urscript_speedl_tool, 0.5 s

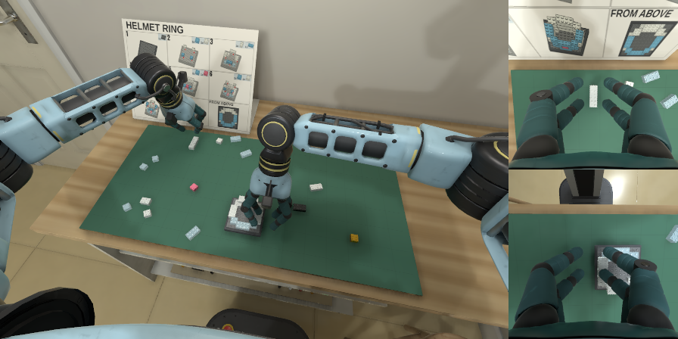R 25 491 229, -10 94 -34, -98 -4 18, 27, tips 19 -22 131, 19 21 131, -19 16 130, -19 -22 131. L -189 471 520, 8 93 37, 98 0 -20, 27, tips 19 22 131, 19 -21 131, -19 -22 131, -19 22 131. Base. Head 10 53. Camera 1354, 0 80 60, 100 0 0

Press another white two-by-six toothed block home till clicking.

speedl(in_tool([0.037, -0.074, -0.100, 0.00, 0.00, 0.00]), a=5) # right
rq_move(194) # right
set_thumb([0.000, 0.000, 0.000]) # right
set_index([0.000, 0.000, 0.000]) # right
set_middle([0.000, 0.005, 0.001]) # right
set_ring([0.000, 0.000, 0.000]) # right
speedl(in_tool([-0.005, 0.000, 0.015, 0.00, 0.00, 0.00]), a=5) # left
rq_move(193) # left
set_thumb([0.000, 0.000, 0.000]) # left
set_index([0.000, 0.000, 0.000]) # left
set_middle([0.000, 0.000, 0.000]) # left
set_ring([0.000, 0.000, 0.000]) # left
set_base([0.000, 0.000, 0.000])
set_head([0.00, 0.00])
